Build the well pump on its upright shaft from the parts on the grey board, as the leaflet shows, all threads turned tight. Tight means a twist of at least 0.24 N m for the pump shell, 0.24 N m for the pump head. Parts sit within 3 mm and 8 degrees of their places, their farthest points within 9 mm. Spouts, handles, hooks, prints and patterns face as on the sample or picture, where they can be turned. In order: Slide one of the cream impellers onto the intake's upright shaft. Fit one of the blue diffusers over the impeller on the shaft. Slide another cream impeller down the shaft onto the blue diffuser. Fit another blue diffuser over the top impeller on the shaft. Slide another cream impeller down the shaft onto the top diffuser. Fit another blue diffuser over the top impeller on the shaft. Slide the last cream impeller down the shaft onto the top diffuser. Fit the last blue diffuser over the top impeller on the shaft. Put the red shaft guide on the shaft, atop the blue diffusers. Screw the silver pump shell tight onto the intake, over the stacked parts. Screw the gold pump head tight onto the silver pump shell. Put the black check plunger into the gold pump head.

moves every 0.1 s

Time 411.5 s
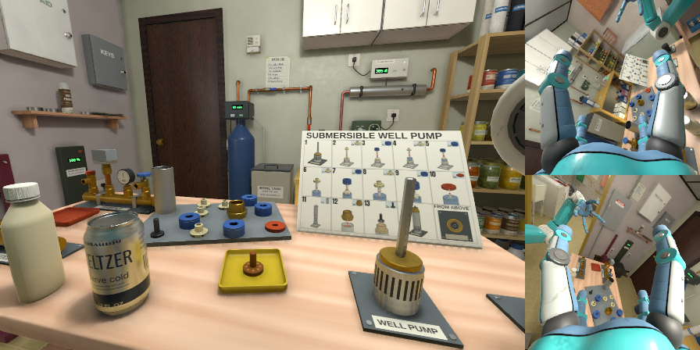C512 R503435296410507542542525587126t500427623i572500623m500572623r428500623e560502286 L407447310596506527526508404126t500573623i573500623m500427623r427500623e368510270 E506511

R500499499 L500499499
R500496499 L500496499
R500490498e507491500 L500490498e498492497
R500483498e512483499 L500482498e498484495
R500477497e512477498 L500476498e498478496
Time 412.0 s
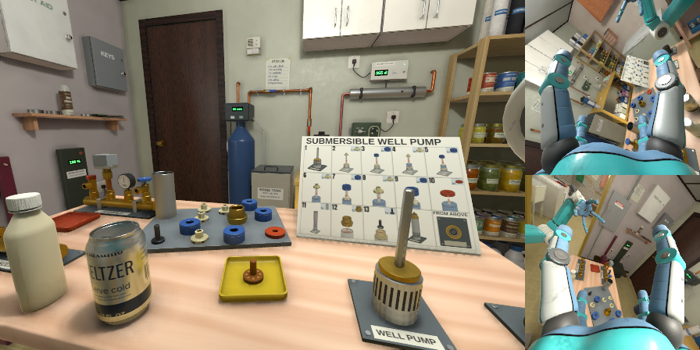C511 R506428295410507542542525587126t500427623i572500623m500572623r428500623e566494285 L411440308596506527526508404126t500573623i573500623m500427623r427500623e371503267 E506511

R500474498e510475499 L500475498e498476497
R500476500e508477498 L500477499e499478497
R500478499e507479497 L500478500e499479497
R500478499e507479498 L500478500e499479497
R500479499e506480498 L500479499e499480498
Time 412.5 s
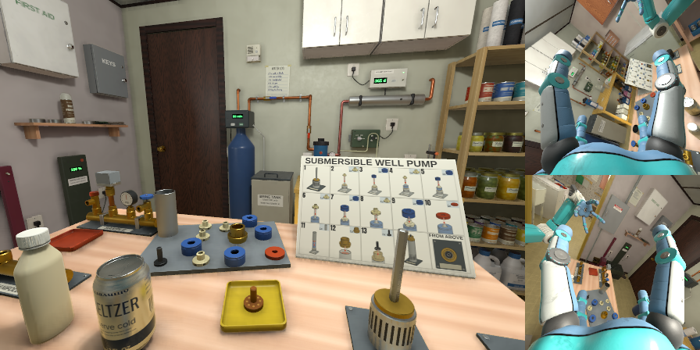C511 R504427297410507543544525586126t500427623i572500623m500572623r428500623e568493286 L409439313597506525525508403126t500573623i573500623m500427623r427500623e368503271 E506511

R500481500e506482498 L500481499e500482498
R500482500e506483497 L500481499e500482497
R500480500e507480497 L500479499e499480497
R500481499e509481497 L500481499e499481497
R500487499e509486497 L500487500e500487496
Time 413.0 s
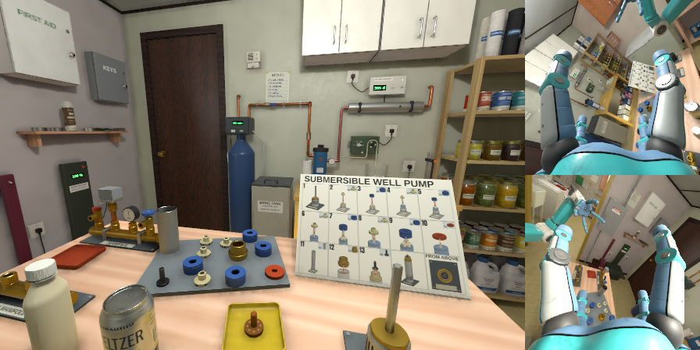C511 R505428300410507543543525587126t500427623i572500623m500572623r428500623e573493287 L410440314596506526526508404126t500573623i573500623m500427623r427500623e369503270 E506511

Re508494498 Le500494497
hold
hold
hold
R500497499
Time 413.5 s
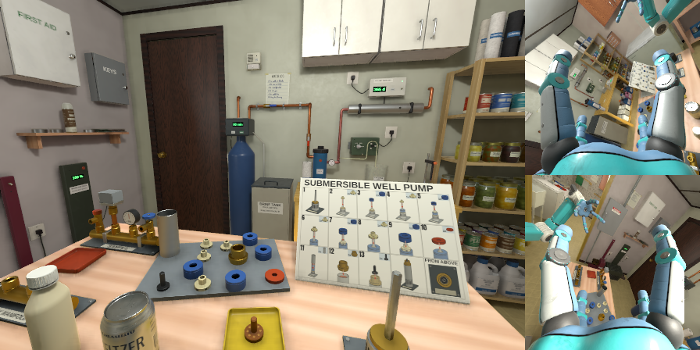C511 R505433301410507542542525587126t500427623i572500623m500572623r428500623e575497288 L410445314596506527526508404126t500573623i573500623m500427623r427500623e369506269 E506511

L499499499500500501500t500496500i496500500m500504500r504500500
L496506499496500503500t500488500i488500500m500512500r512500500
L492513499491499506500t500488500i488500500m500512500r512500500
L489518499488498509500t500490500i489500500m500511500r511500500
L487521499486498511500t500493500i489500500m500511500r511500500
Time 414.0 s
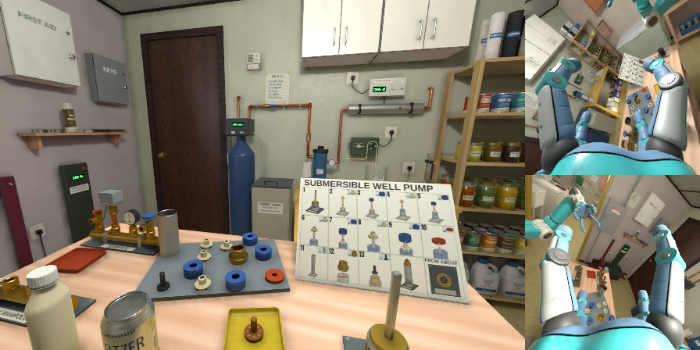C511 R505433301410507542542525587126t500427623i572500623m500572623r428500623e575497288 L407451314595518527527499404107t500560623i560500623m500440623r440500623e366504266 E506511

L486524499484497513500t500495500i489500500m500511500r511500500e486488482
L485527499483496514500t500495500i489500500m500511500r511500500e481481474
L483530499482494515500t500495500i490500500m500510500r510500500e479475469
L482531499481493516500t500493500i496500500m500504500r504500500e483475471
L482532500481492517500t500492500i496500500m500504500r504500500e486470474
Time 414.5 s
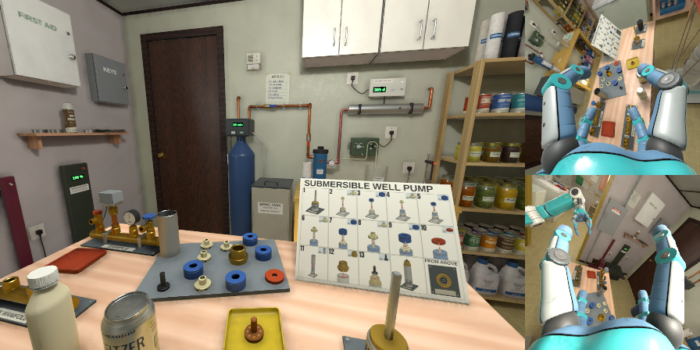C511 R505433301410507542542525587126t500427623i572500623m500572623r428500623e575497288 L397470315581554522541475412083t500550624i546500624m500454624r454500624e357494253 E506511

L482534500482490518500t500500499i495500500m500505500r505500500e490474479
L482535500482489518500t500489499i477500496m500523496r523500496e494478484
Re500500500 L482534500483488519500t500497500i499500500m500501500r501500500e495471483
L482534500484487519500t500497500i500500499m500500499r500500499e497469486
L482535500485486519500t500501500i511500501m500489501r489500501
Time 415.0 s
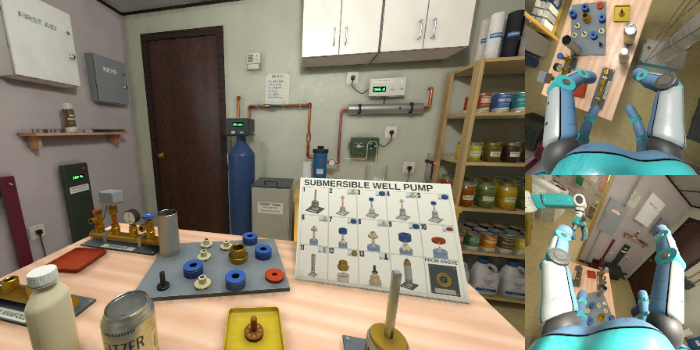C511 R505433301410507542542525587126t500427623i572500623m500572623r428500623e575497288 L387491315552584514570468435070t500544623i539500623m500461623r461500623e353478243 E506511

L483533500487485519500
L484532500489486518500
L484530500490486518500
R500499499 L485528501492486517500
L487526501493488515500
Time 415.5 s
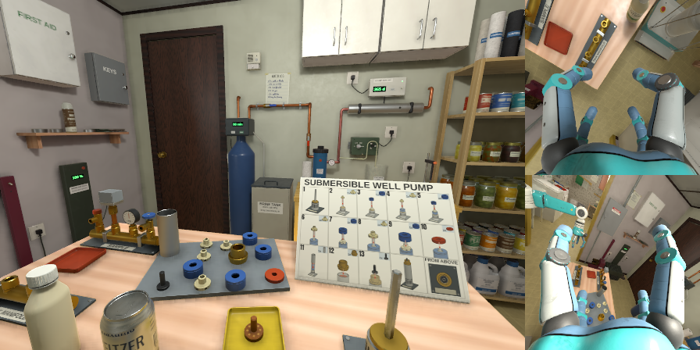C511 R505432301410507542542525587126t500427623i572500623m500572623r428500623e575496288 L377509316518598505592485463075t500544623i544500623m500456623r456500623e354470243 E506511

L489523500494489514500
L491519500496490513500
L492516500498492510500
L496509500499496505500
L499502499
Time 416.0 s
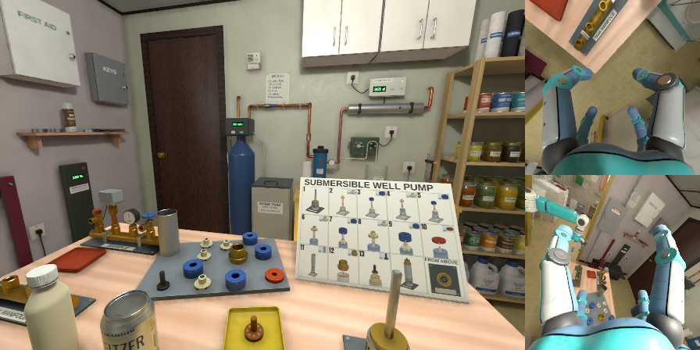C511 R505432301410507542542525587126t500427623i572500623m500572623r428500623e575496288 L373518316500600500597500476075t500544623i544500623m500456623r456500623e355474246 E506511

hold
L500498499500500500500
hold
hold
B499500495
B497500487
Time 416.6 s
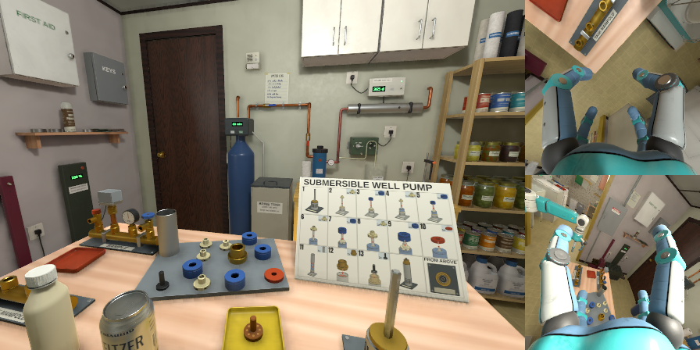C511 R506432301410507542543526587126t500427623i572500623m500572623r428500623e575496288 L373518316500600500597500476075t500544623i544500623m500456623r456500623e355474246 E506511

B496500476
L501498499 B494499466
R501499499 B492499458
B491498450
R501499500 B490496442
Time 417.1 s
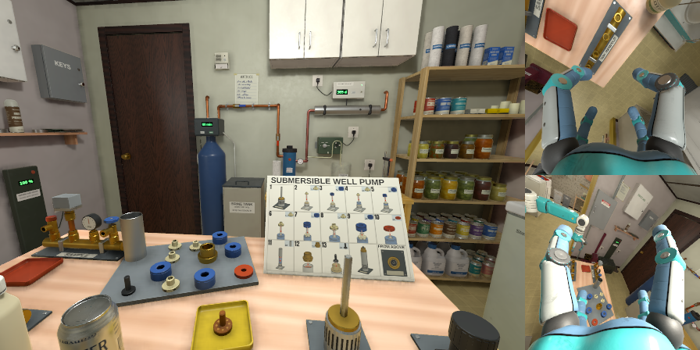C511 R504430301411507544544525586126t500427623i572500623m500572623r428500623e572494289 L372515320500600500597500474075t500544623i544500623m500456623r456500623e352471249 E506511

B488495434
L501499500 B487494424
B487492415
L501499501 B486491408
R501499500 B485490403
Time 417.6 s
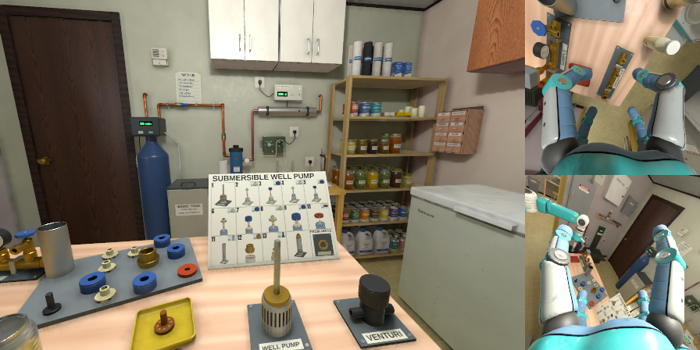C512 R508431300411507545545526585126t500427623i572500623m500572623r428500623e576495287 L376516320500600500596500473075t500544623i544500623m500456623r456500623e354473248 E506511

L500499500500501500500 B485488398
B486485396
R501499501500501500500 B487484393
R500499500 B488482393
R500499500 B490480398
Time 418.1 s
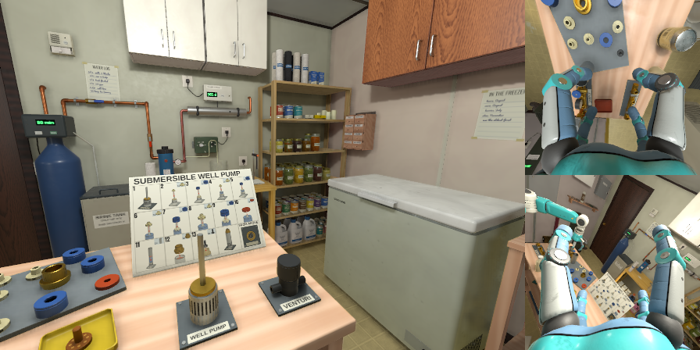C512 R507431300411507546546525585126t500427623i572500623m500572623r428500623e574495288 L375516320500600500596500472075t500544623i544500623m500456623r456500623e353473248 E506511

B491479403
B491477410
B492475418
L499499499 B493473425
L500499500 B494472436
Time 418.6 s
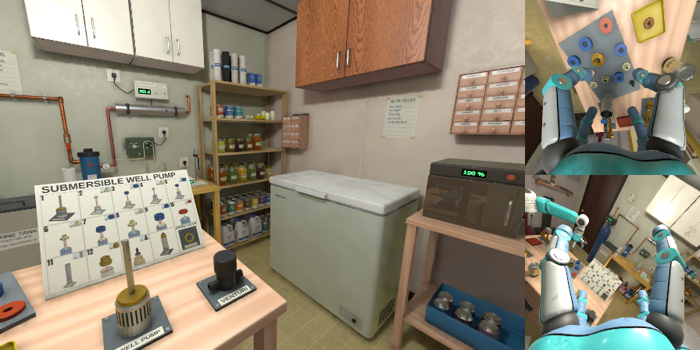C511 R507431301411507544545525586126t500427623i572500623m500572623r428500623e575495289 L375516319500600500597500474075t500544623i544500623m500456623r456500623e354473248 E506511

B495471447
R499499499500499500500 L499499499 B497469461
L500499499500499500500 B498467475
R500499501 L500499499
hold
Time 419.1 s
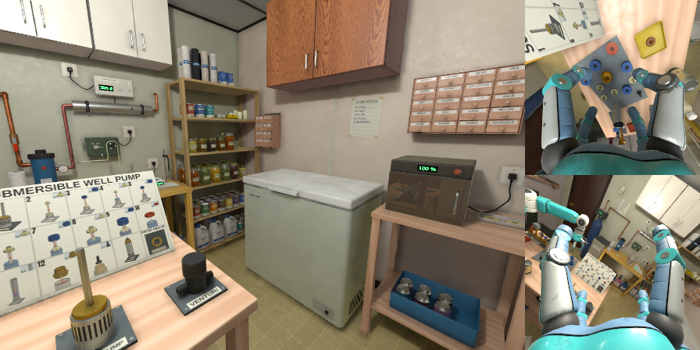C512 R510429302410507542542526587126t500427623i572500623m500572623r428500623e579493289 L377515317500600500597500476075t500544623i544500623m500456623r456500623e358471247 E506511

R498498497 L499498497
hold
hold
hold
hold
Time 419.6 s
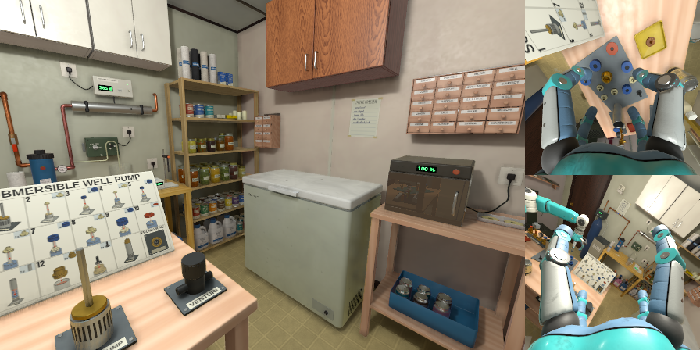C512 R509429302409507542542525587126t500427623i572500623m500572623r428500623e579493289 L376514317500600500597500477075t500544623i544500623m500456623r456500623e358470247 E506511

B500500500
E509501
E533505
L500498499 E565509
E598514
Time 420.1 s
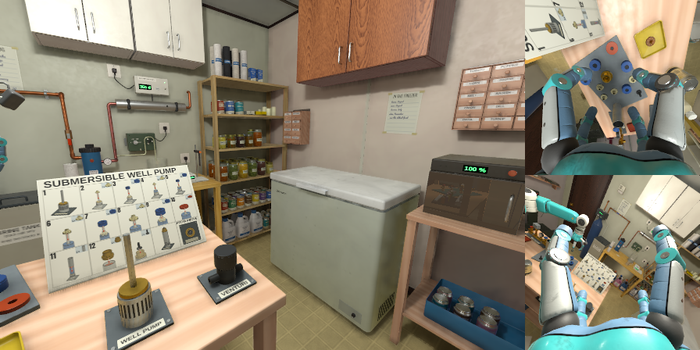C512 R514430300415507552552525581126t500427623i572500623m500572623r428500623e582494279 L384515331500600500594500465075t500544623i544500623m500456623r456500623e357472264 E516513

L501499500 E621517
R501499499 L501499500 E632519
E627518
E608515
E576511
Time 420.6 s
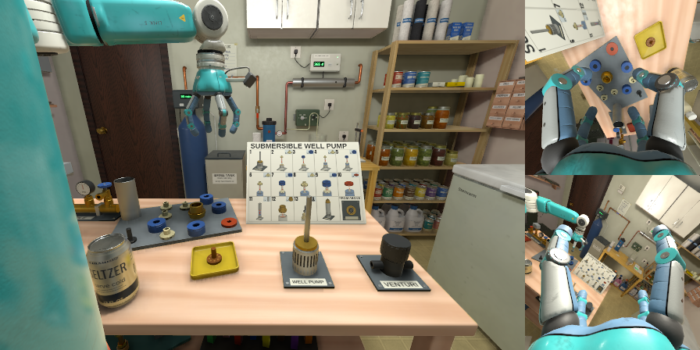C518 R555428273467507594592525530126t500427623i572500623m500572623r428500623e595492214 L474513379500600500551500414075t500544623i544500623m500456623r456500623e411469344 E554518

hold
hold
R499498500 L498499500
hold
R498499500
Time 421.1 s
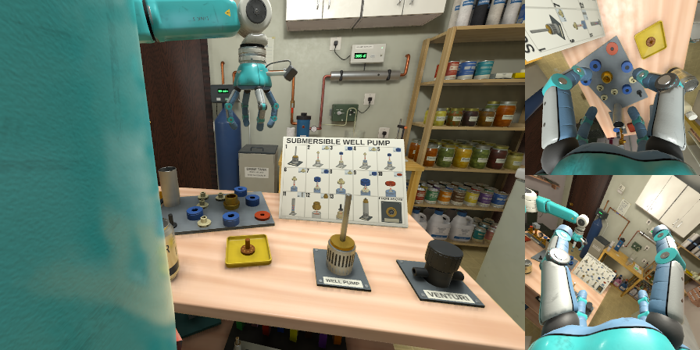C519 R563427265479507598595525518126t500427623i572500623m500572623r428500623e595491202 L495513380500600500539500408075t500544623i544500623m500456623r456500623e429469353 E560519

L499498499
hold
L497501500t500492500i492500500m500508500r508500500
L492507502500499500500t500488500i488500500m500512500r512500500
L485515504500498500500t500488500i488500500m500512500r512500500
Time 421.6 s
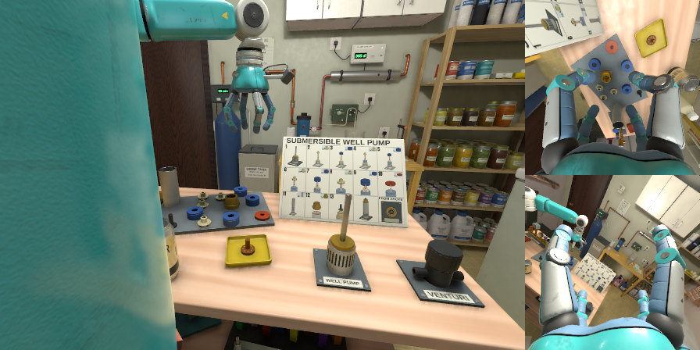C519 R563428265479507598595525518126t500427623i572500623m500572623r428500623e594492202 L494514381500600500540500408064t500538623i539500623m500461623r461500623e427468352 E560519

L478523507500496500500t500488500i488500500m500512500r512500500
L472530509500495500500t500488500i488500500m500512500r512500500
L469534510500494500500t500494500i493500500m500507500r507500500e495462487
L467535510500492500500t500491497i487500496m500513496r513500496e503462489
L467535511501491500500t500498500i497500500m500503500r503500500
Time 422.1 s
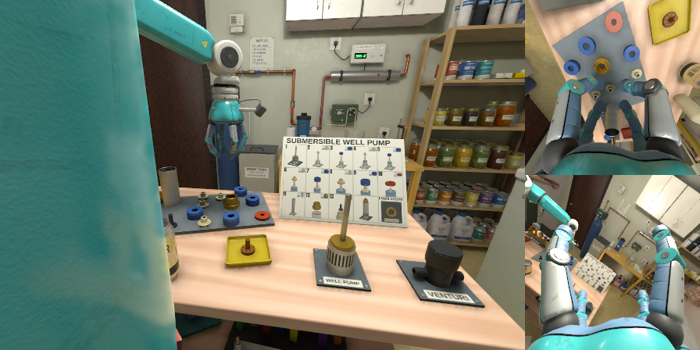C519 R563428265479507598595525518126t500427623i572500623m500572623r428500623e594492202 L477534386500600500551500414030t500522622i522500622m500478622r478500622e423453347 E560519

L467537510500492500500t500493497i490500496m500510496r510500496
L467536510500493500500t500484492i477500488m500523488r523500488
L468535509500494500500t500499500i498500500m500502500r502500500
L472533508500495500500t500493498i489500496m500511496r511500496
L478529507501497500500t500510506i513500507m500488507r487500507
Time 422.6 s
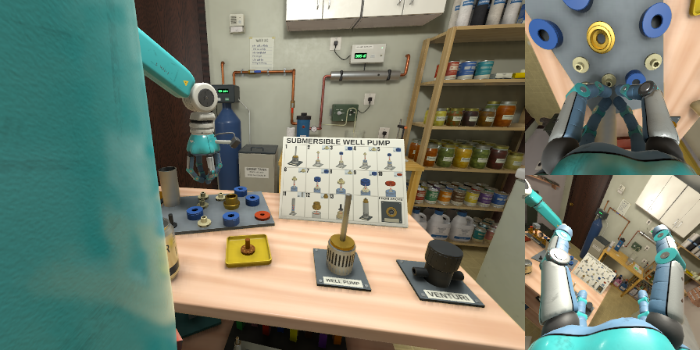C519 R563427265479507598595525518126t500427623i572500623m500572623r428500623e594491202 L461553392500600500561500421009t500513619i510500618m500490618r490500618e421458347 E560519

L486521504
L492512501
L497504500500500500500t500503501m500494502
hold
hold
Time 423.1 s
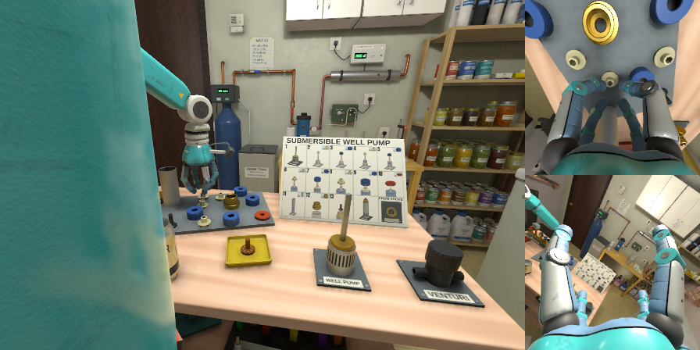C519 R563427265479507598595525518126t500427623i572500623m500572623r428500623e595491202 L458559393500600500562500421028t500521623i521500623m500480623r479500623e419464348 E560519

hold
hold
hold
L500497500
hold
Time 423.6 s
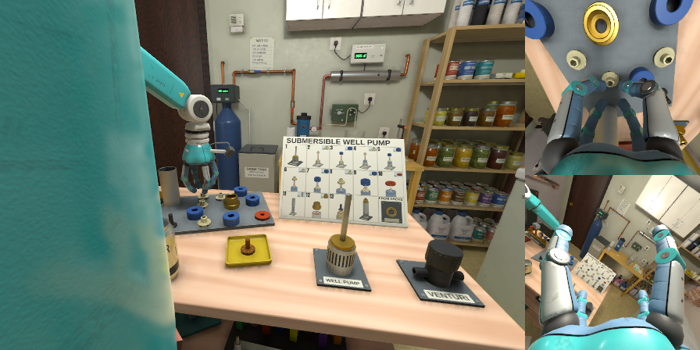C519 R563427265479507598595525518126t500427623i572500623m500572623r428500623e595491202 L458558393500600500562500421028t500521623i521500623m500479623r479500623e419463348 E560519

hold
hold
L498507501
L497515503
L497520503
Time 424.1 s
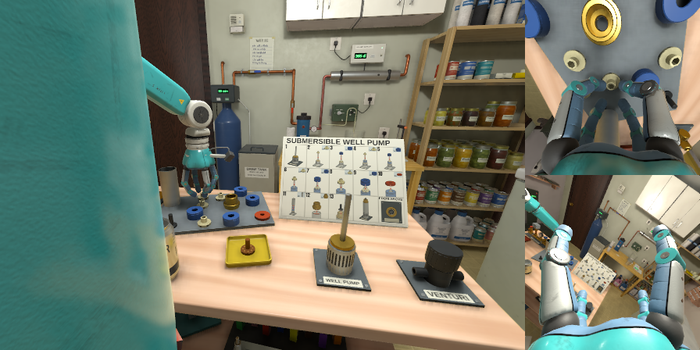C519 R563427265479507598595525518126t500427623i572500623m500572623r428500623e594492202 L457563394500600500562500421028t500521623i521500623m500479623r479500623e418468348 E560519

L499520501t500495500i496500500m500505500r504500500
L500515499i495500500m500506500r505500500
L499509500t500494500i495500500r505500500
L499504500t500494500i494500500m500506500r506500500
Lt500495500i494500500m500506500r506500500
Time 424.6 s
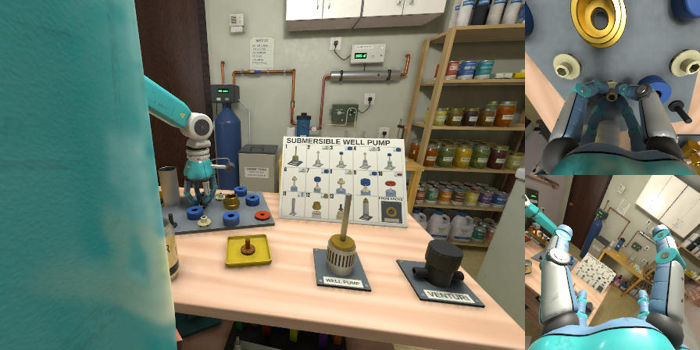C519 R563427265479507598595525518126t500427623i572500623m500572623r428500623e595491202 L457569394500600500562500421015t500514623i515500624m500485624r485500624e417476348 E560519

Lt500494500i494500500m500506500r506500500
Lt500499499i494500499m500502499r506500499
Lt500496498i495500498m500506497r505500498
Lt500492495i489500494m500513493r511500494
Lt500488494i484500490m500518490r516500490
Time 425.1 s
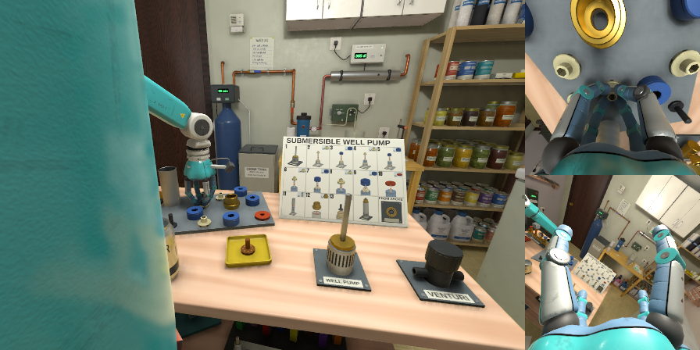C519 R563427265479507598595525518126t500427623i572500623m500572623r428500623e595491202 L458569394500600500562500421011t500512623i512500624m500488624r488500624e417476348 E560519

Lt500488493i483500489m500518489r517500489
L499498500i484500490
L499492500r516500491
L501484499t500489494m500517490r516500491
L508476493500499500500
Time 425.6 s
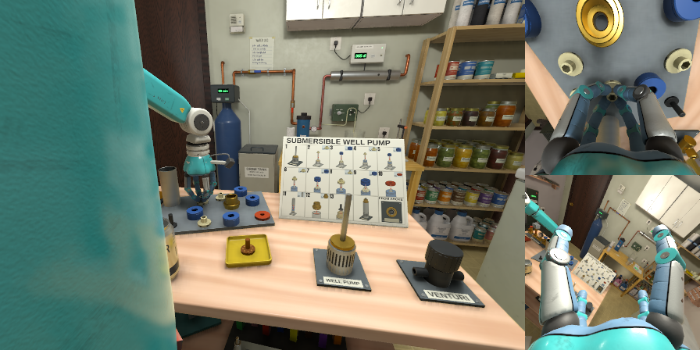C519 R563427265479507598595525518126t500427623i572500623m500572623r428500623e595491202 L458566394500600500562500421010t500511623i512500623m500488623r488500623e417472348 E560519

L516471487
L526473480500498500500
L535477473500498500500
L539480470500498500500
L539483469500497500500
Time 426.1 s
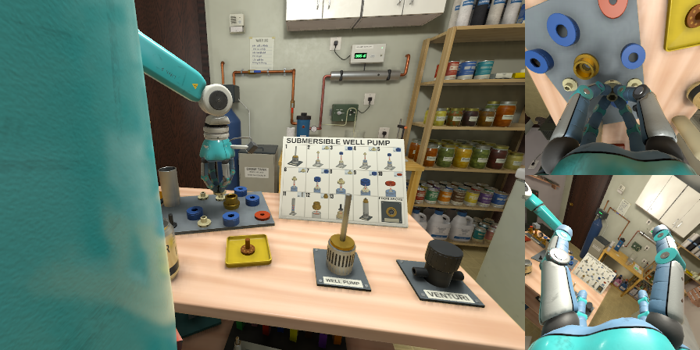C519 R563427265479507598595525518126t500427623i572500623m500572623r428500623e594491202 L475552380500600500565501424010t500511623i512500623m500488623r488500623e420462348 E560519

L540484468500497499500
L540484468500497499500
L540484469500496500500
L540484469500496500500
L540484468499496500500
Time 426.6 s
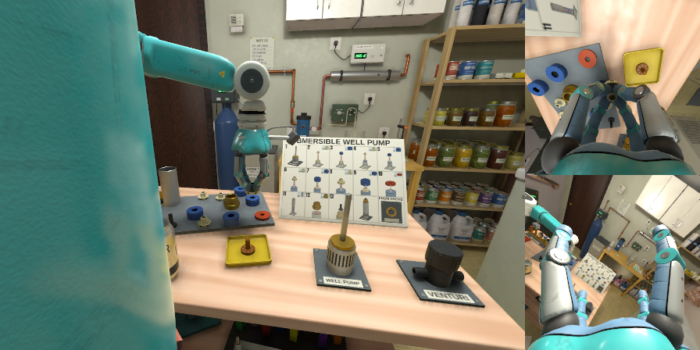C519 R563427265479507598595525518126t500427623i572500623m500572623r428500623e595491202 L495545364500600500569500428010t500511623i512500623m500488623r488500623e425475352 E560519

L540483468499497500500
L540483468500497499500
L540484468500497499500
L540484468500497500500
L539484469500497500500
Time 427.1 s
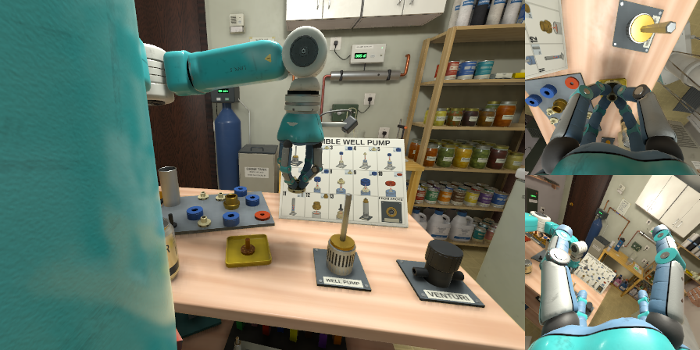C519 R563427265479507598595525518126t500427623i572500623m500572623r428500623e595491202 L520535345500600500573500432010t500511623i512500623m500488623r488500623e446490357 E560519

L537484470e547505502
L533486473500499499500e540491502
L524489480e529488501
L515493487e520495499
L507496494
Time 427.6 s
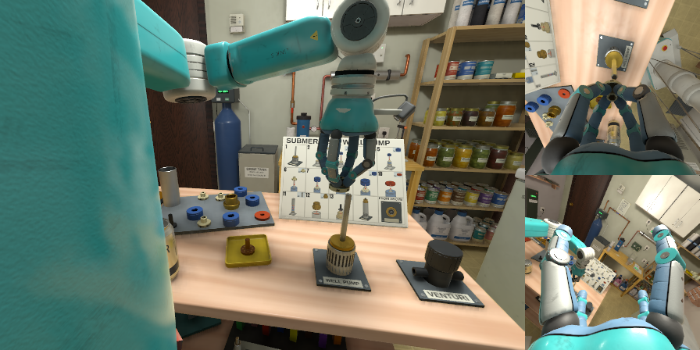C519 R563428265479507598595525518126t500427623i572500623m500572623r428500623e594492202 L534530334500600500574500433010t500511623i512500623m500488623r488500623e466489358 E560519

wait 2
L499498499500500500500
hold
L501499499500502500500
L503499500500506500500
L504499500500509500500
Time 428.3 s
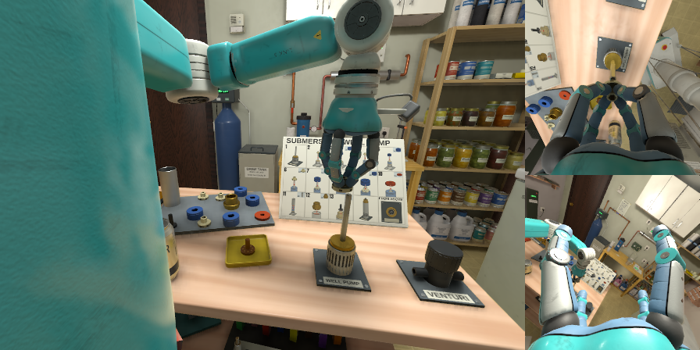C519 R563428265479507598595525518126t500427623i572500623m500572623r428500623e594492202 L535530334500600500572500430010t500511623i512500623m500488623r488500623e467489358 E560519

L505499499500510501500
L505499499501510501500
L504500499501509500500
L504501499500507500500
L502502500500504500500
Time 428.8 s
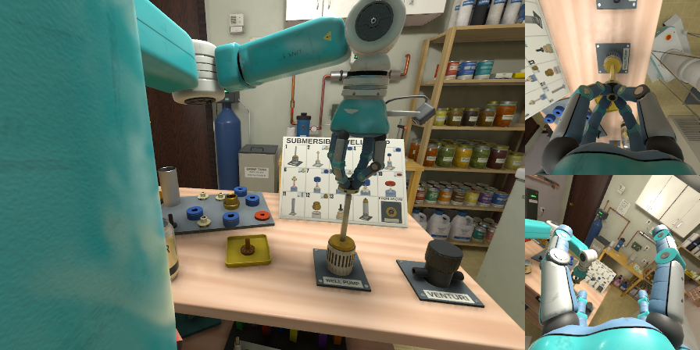C519 R563428265479507598595525518126t500427623i572500623m500572623r428500623e594492202 L537531333499600501559501419010t500511623i512500623m500488623r488500623e471489357 E560519

L500503500
L499505499
L499505499
L499503500
hold
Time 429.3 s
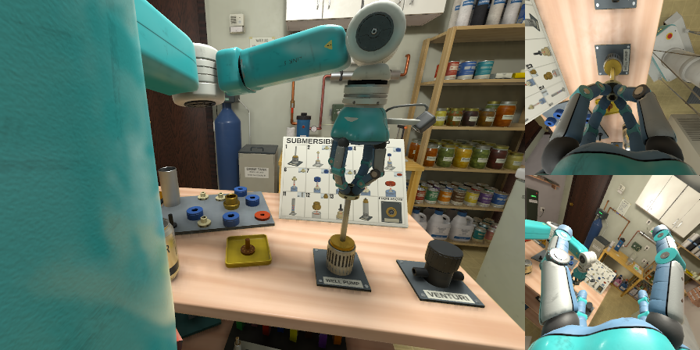C519 R563428265479507598595525518126t500427623i572500623m500572623r428500623e594492202 L538533333499600501558501418010t500511623i512500623m500488623r488500623e470490357 E560519

hold
hold
L499505499
L499513499
L499520499
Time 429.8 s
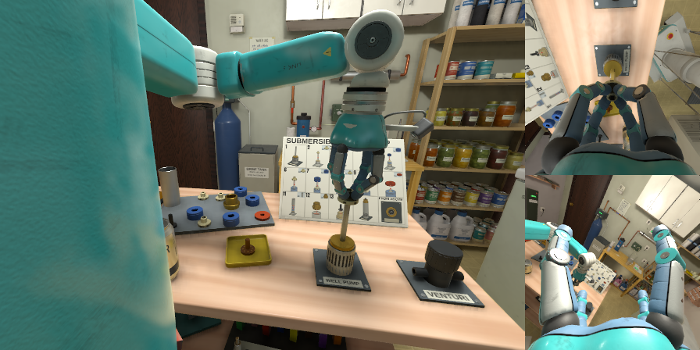C519 R563428265479507598595525518126t500427623i572500623m500572623r428500623e594492202 L537537333499600501558501418010t500511623i512500623m500488623r488500623e470492357 E560519

L499524500
L499526499
L499525499
L499522499
L499518499
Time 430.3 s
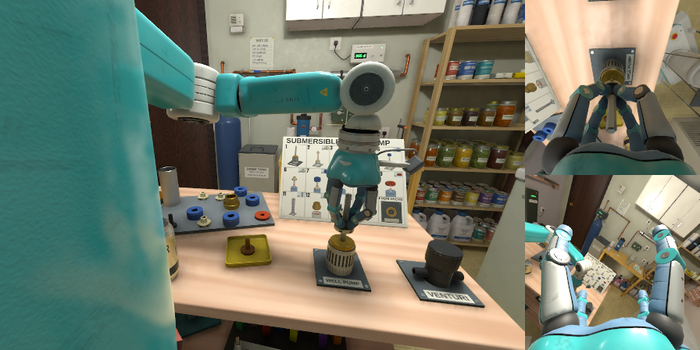C519 R563428265479507598595525518126t500427623i572500623m500572623r428500623e594492202 L537549333499600501558501418010t500511623i512500623m500488623r488500623e469498355 E560519

L499513499
L499507499t500491495i487500493m500513493r512500493
L499503499t500497499i496500498m500504498r504500498
L499501499t500501500i501500500m500499500r499500500
Lt500502500i502500500m500498500r498500500
